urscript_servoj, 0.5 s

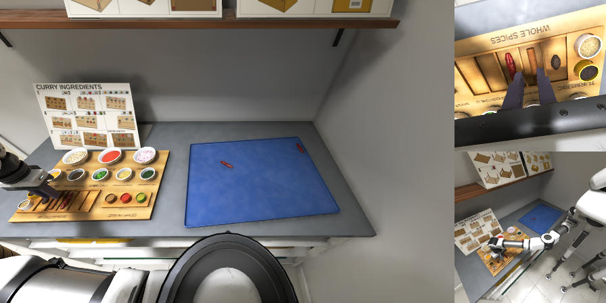R joints -92 95 98 53 82 87 38, 517 616 67, -1 0 -100, -4 100 0, 21. Torso joints 662. Base. Head 0 48. Camera 249 0 591, 67 0 -74, 0 -100 0
servoj([-1.5995, 1.6520, 1.7062, 0.9174, 1.4284, 1.5221, 0.6560])
rq_move(206)
set_torso([0.662])
set_base([0.000, 0.000, 0.0000])
set_head([-0.0004, 0.8368])

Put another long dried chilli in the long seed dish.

servoj([-1.7240, 1.7293, 1.6823, 1.4204, 1.4015, 1.4887, 0.1042])
rq_move(181)
set_head([-0.0023, 0.8367])
